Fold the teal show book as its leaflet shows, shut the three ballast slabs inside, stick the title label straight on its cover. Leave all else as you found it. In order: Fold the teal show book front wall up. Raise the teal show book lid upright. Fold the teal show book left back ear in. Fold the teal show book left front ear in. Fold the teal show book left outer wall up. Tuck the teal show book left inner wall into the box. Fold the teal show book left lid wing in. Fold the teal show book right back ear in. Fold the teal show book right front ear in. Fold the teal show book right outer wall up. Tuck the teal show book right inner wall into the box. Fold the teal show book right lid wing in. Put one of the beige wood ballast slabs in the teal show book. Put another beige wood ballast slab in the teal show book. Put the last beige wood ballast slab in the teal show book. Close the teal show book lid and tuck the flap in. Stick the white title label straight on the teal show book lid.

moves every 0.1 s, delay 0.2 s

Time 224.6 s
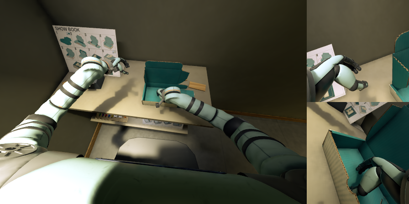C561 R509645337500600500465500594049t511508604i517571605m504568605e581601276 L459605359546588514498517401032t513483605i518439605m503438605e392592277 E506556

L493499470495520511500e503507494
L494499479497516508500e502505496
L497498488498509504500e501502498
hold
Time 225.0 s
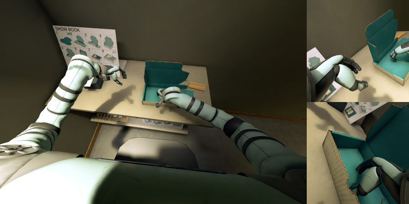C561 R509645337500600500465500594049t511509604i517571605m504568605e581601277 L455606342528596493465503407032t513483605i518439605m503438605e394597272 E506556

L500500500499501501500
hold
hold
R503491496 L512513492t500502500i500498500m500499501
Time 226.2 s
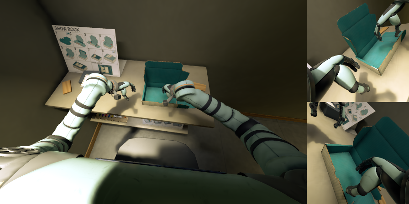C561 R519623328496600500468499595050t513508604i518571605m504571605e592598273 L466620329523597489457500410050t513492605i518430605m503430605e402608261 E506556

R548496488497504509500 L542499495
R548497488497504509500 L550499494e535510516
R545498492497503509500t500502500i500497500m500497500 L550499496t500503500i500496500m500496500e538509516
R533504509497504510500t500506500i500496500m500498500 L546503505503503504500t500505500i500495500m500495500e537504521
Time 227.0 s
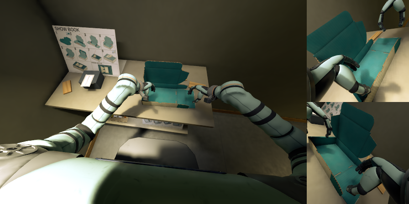C561 R552623328467594493478500598044t513512604i517568605m504569605e618587250 L495622331516598491452500412058t513496605i518425606m503425605e423611275 E506556

R512513535499506511500 L512526515506506507500
R511513535499506511500 L505529507
R510512533499506510500 L500530502
R505507520 L498527500
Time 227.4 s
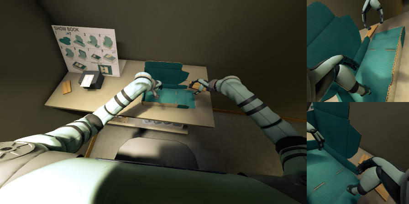C562 R558629343451587493487500599044t513511604i517568605m504568605e613590256 L504632340501600499442499418060t513497605i518425605m503425605e431608282 E506556

R499502506 L498521499
R498499500501501500500 L498516499
L499512499
R498500499500500500500 L498511498
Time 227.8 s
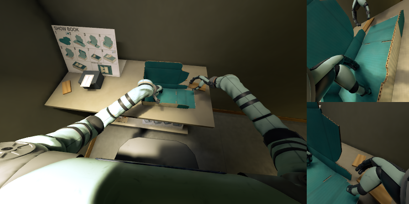C562 R561633353443582495492500600045t513511604i517568605m504568605e609592261 L505644341500600500442500419060t513497605i518425605m503425605e431609280 E506556

Lt501495500i500504500m500501500
R499500502 Lt501491500i500507500m501503500
hold
Lt501492501i500505501m501502501
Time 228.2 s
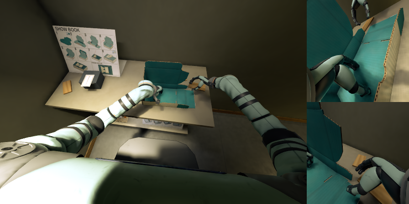C561 R561633354442582496492500600045t513511604i517568605m504568605e608592263 L505645342500600500442500418060t512497605i517424605m503425604e431609281 E506556

Lt501494501i500503501m500501501
Lt501496501m500500501
R498499502 Li500502500
Lt501493500i500504500m501501500
Lt501490500i500506500m501502500
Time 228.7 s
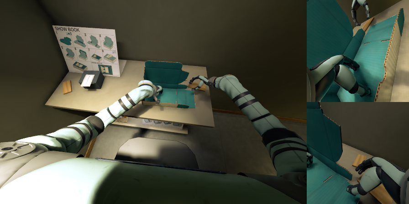C561 R561633354443582496492500600045t513511604i517568605m504568605e608592263 L505645342501600500442501419060t512498605i517425606m503425605e431609281 E506556

R500498500 Lt501488500i500507500m501503500
Lt501490500i500506500m500502500
R496502501 Lt501494500i500504500m500501500
R491509502 Lt501496500i500503500m500500501
R487513503 Li501502500
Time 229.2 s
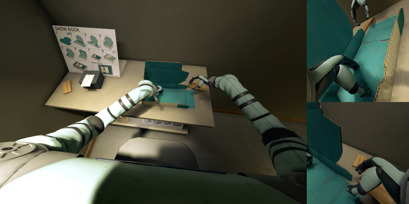C561 R561633354443582496492500600045t513511604i517568605m504568605e608592263 L505645342501600500442500419060t512497604i517425605m503426604e431609281 E506556

R486513504 Lt501497501m500499501
R486513504 Li501501501
R486514503
R490510497 Lt501498500
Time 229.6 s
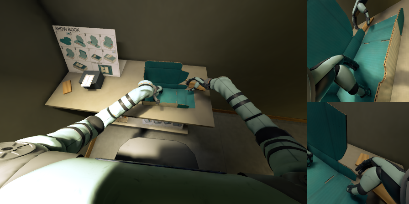C561 R556638355442582496492500600045t513511604i517568605m504568605e604595265 L505645342501600500442501419060t512498604i517425605m503426604e431609281 E506556

R498504487
R501500481 Lt501497500
R499499479 Lt501498501i500501500
R494499480
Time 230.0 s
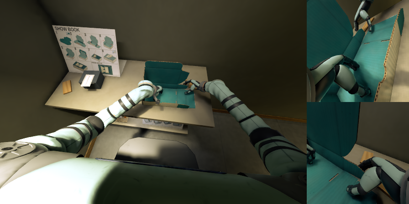C561 R552643353443582496492500600045t513511604i517568605m504568605e602598263 L505645342501600500442501419060t512498604i517425606m503426605e431609281 E506556

R489498482499499500500i500498500
R485498484e498506489 Lt501498500i501500500
R482499487 L497511499500500501500i501501500
R480499491i501497500 Lt501496500
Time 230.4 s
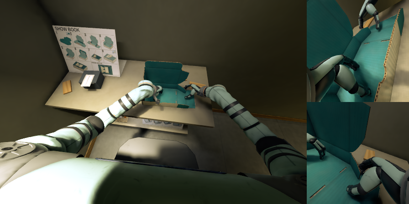C561 R550642345443582496492500600046t513511604i517570605m504568605e605599256 L505645342501600500442501419060t512498605i517425605m503426605e431609281 E506556

R479499494i501497500
R478498497 Lt501497500
R478497501
R478497505 Lt501498501i500501500
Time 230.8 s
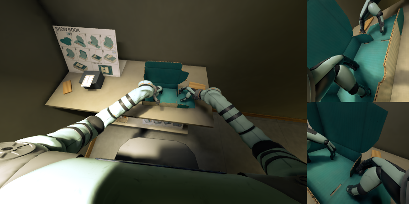C561 R542643340443582495492500600045t513511604i518568605m504568605e602602254 L505645342501600500442501419060t512498604i517425605m503426604e431609281 E506556

R479498508
R482499511i500501500
R484498515
R488499513 Li501500500
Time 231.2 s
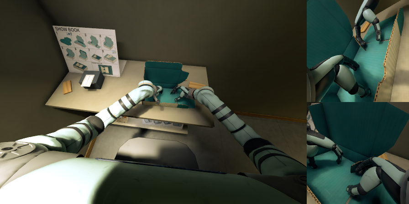C561 R532642342443582495492500600044t513511604i518566605m504568605e597605257 L505645342500600500442501419060t512498604i517425605m503426604e431609281 E506556

R495499507i500501500
R498499503m500503500
Rm500504500 Lt501499500
Rm501505500
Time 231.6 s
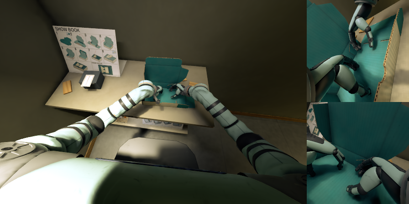C561 R528642346443582495492500600043t513511604i518567605m503565605e593605262 L505645343500600500442500419060t512497605i517424605m503426604e432609282 E506556

Rm501506500
R504499497
R514500488m501507500
R523501484
R528500488m500501500
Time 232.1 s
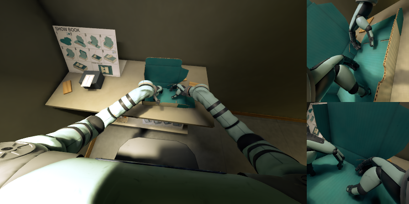C561 R529642345443582496492500600045t513511604i518568605m504569605e593605261 L505645342500600500442500419060t512498604i518424605m503426604e432609281 E506556

R530498494m500498500 Lm500499501
R530495500m499497500
R524486503
R514471503
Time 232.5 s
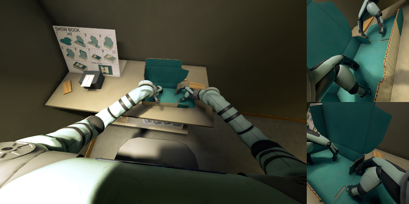C561 R542641340443582495492500600046t513511604i518568605m504571605e602602255 L505645342500600500442500419060t512498604i518424605m503426604e431609281 E506556

R504468497502497498500m500499500
R497478490505491496500
R494487485506487494500
R493493483507486493500
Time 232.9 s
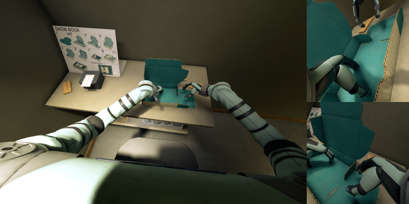C561 R547631340445583495488498599045t513511604i518568605m503569605e609596254 L505645342500600500442500419060t512498604i518424605m503426604e431609281 E506556

R492496483507486493500
R493497483507486493500e505498494
R495498487505489495500
R497498494502495498500
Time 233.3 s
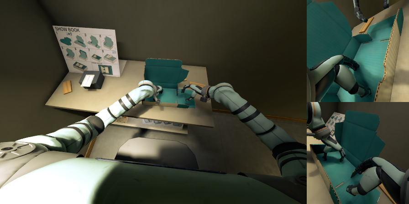C561 R545628332455589494467489594045t513511604i518568605m503568605e613593252 L505645342500600500442500419060t512498604i518424605m503426604e431609281 E506556

hold
hold
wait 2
R497498493503494497500
R494498485506488494500
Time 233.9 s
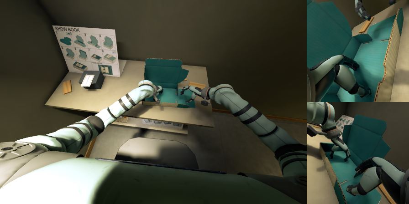C561 R544628329459591494460487591045t513511604i518568605m503568605e614593251 L505645342500600500442500419060t512498604i518424605m503426604e431609281 E506556

R493502483507486493500
R494507485506488494500
R496514491503493497500
R498521497501497499500
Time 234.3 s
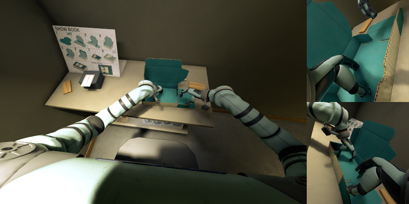C561 R542628324466594496446484583045t513511604i518568605m503568605e615592250 L505645342500600500442500419060t512498604i518424605m503426604e431609281 E506556

R500524501
R500522502
R502513509
R504503518
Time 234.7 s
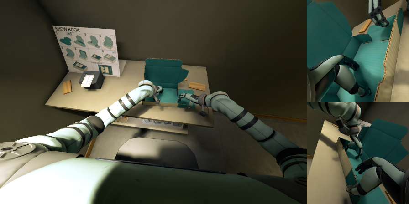C561 R542637322469595497441483579045t513511604i518568605m503568605e613594248 L505645342500600500442500419060t512498604i518424605m503426604e431609281 E506556

R501499521
R497499521
R493499521
R489499519t499501500
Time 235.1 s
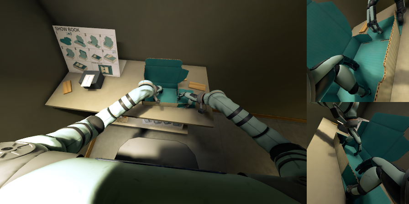C561 R543641328469595497441483579045t513510604i518568605m503568605e611595252 L505645342500600500442500419060t512498604i518424605m503426604e431609281 E506556

R486499517
R483498514t499501500i500497500m500497500e485507513
R480498509t499506500m500498500
R479498506t501517498i499490499m500495499
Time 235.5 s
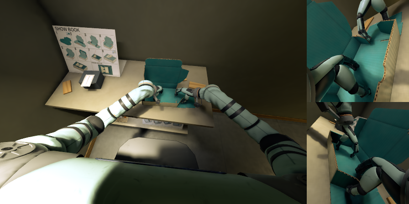C561 R538641336469595497441483579046t513509604i518568605m503568605e606596260 L505645342500600500442500419060t512498604i518424605m503426604e431609281 E506556

R478498501t502527494i499485497m500493498
R478499496t503529492i499482496m500490498
R480498492t501515496i500489498m500492499
R483498488t500499501i500499500m500496500
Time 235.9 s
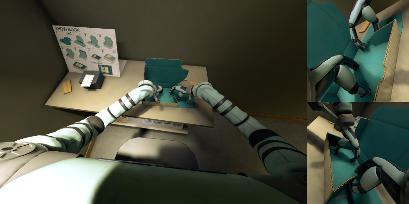C561 R530640339469595497441483579026t513522603i517558604m503563604e600599264 L505645342500600500442500419060t512498604i518424605m503426604e431609281 E506556

R485499485t500498502i500499500m500496500
R488500484t500501501i500497500m500495500
R493500489
Rt499486505i501508503m500502502
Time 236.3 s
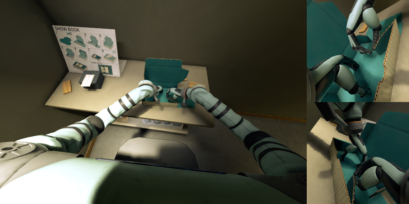C561 R522640334469595497441483579005t514534600i517549603m503555603e598602262 L505645342500600500442500419060t512498604i518424605m503426604e432609281 E506556

Rt499482505
Rt499481504
Rt500487501
Rt500493500
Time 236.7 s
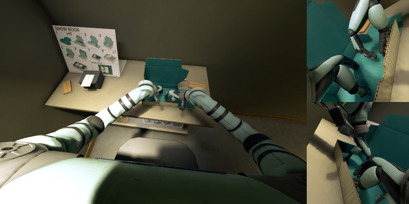C561 R520640331469595497441483579014t513527604i518553605m503554605e597603261 L505645342500600500442500419060t512498604i518424605m503426604e432609281 E506556

hold
R500499500t501497500 L500499500500500500500
hold
Rt502499500
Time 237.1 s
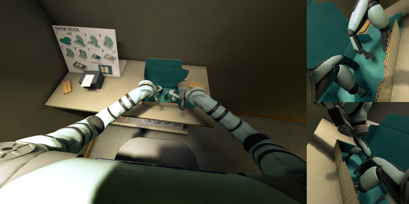C561 R520640331469595497441483579023t511519605i518556605m503555605e597603261 L505645342500600500442500419060t512498604i518424605m503426604e432609281 E506556

Rt502501500
Rt501502500
Rt501503500
R503499503t501498500i500504500m500505500
